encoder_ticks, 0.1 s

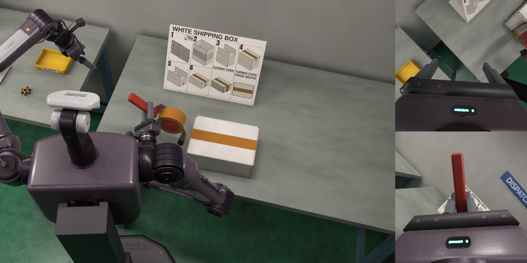R joints -6 38 -59 120 67 2 -41, 463 -149 229, 98 -2 20, -17 -62 77, 22. L joints 109 30 -99 73 -67 24 -103, 632 80 330, 20 -41 -89, -90 -44 0, 110. Torso joints 820. Base. Camera -574 -255 1639, 54 -5 -84, -5 -100 3
1984,2479,1371,3418,2814,2074,1581,22,3285,2385,918,2884,1282,2318,880,110,820,0,0,2048

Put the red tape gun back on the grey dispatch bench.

1975,2495,1377,3426,2831,2074,1582,0,3285,2386,918,2886,1282,2317,881,110,820,-2,1,2065
